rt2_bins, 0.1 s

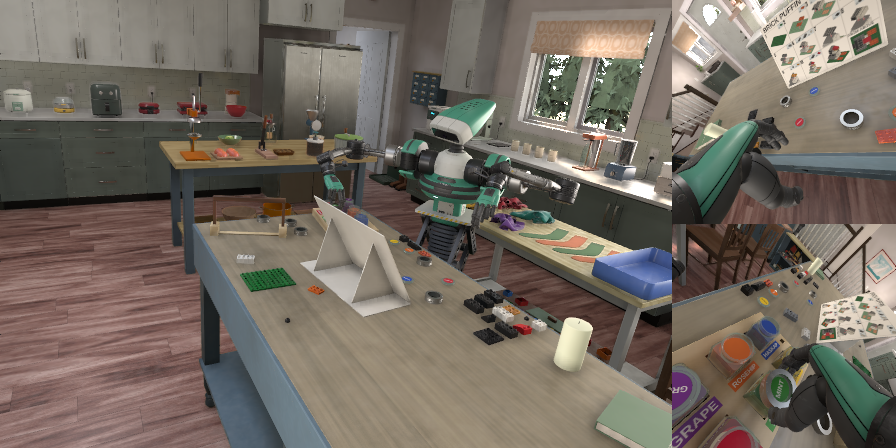R 432 -380 103, 2 -1 -100, 42 91 0, 51, tips 13 13 124, 24 79 125, 6 79 125, -10 43 56, -22 42 51. L 440 271 194, -1 0 -100, -100 0 1, 65, tips 15 -7 124, 24 -86 126, 6 -87 125, -10 -41 66, -21 -39 60. Base. Camera 2204 705 770, -80 -49 -34, -54 84 8

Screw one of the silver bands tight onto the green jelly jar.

0 128 129 129 127 129 119 159 128 128 128 128 128 128 128 128 128 128 128 128 128 128 128 128 128 128 128 128 128 82 128 128 128 128 128 128 128 128 128 128 128 128 128 128 128 128 128 128
